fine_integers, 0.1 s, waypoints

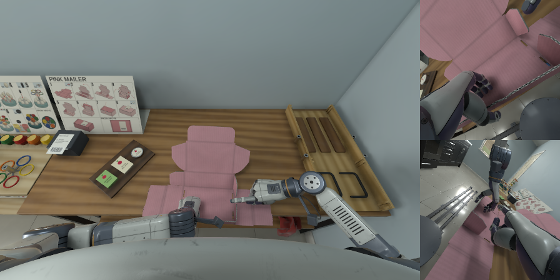R 305 -165 862, 1 29 -96, 1 96 29, 0, tips 26 83 87, 27 144 97, 6 40 64, -10 37 59, -21 38 54. L 268 57 803, -20 0 -98, -98 5 20, 50, tips 15 -13 125, 22 -79 125, 4 -78 125, -12 -73 121, -28 -75 109. Base. Head 0 54. Camera 122 0 1526, 58 0 -81, 0 -100 0
30530,-16465,86187,196,31014,4674,0,2649,8332,8730,2683,14376,9673,554,4041,6390,-977,3730,5917,-2113,3764,5430,26847,5667,80279,20653,-21634,-2021,5045,1456,-1308,12461,2150,-7920,12460,426,-7787,12483,-1203,-7263,12112,-2753,-7464,10947,0,0,0,-14,9506

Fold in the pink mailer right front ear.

30934,-13844,87530,199,30811,5889,89,2730,8317,8736,2690,14374,9675,556,4019,6464,-1032,3796,5874,-2142,3781,5401,26317,5886,79543,20551,-21545,-2447,4856,1488,-1343,12470,2079,-7636,12461,438,-7856,12477,-1206,-7252,12108,-2742,-7546,10917,5,-25,-1,-41,9499
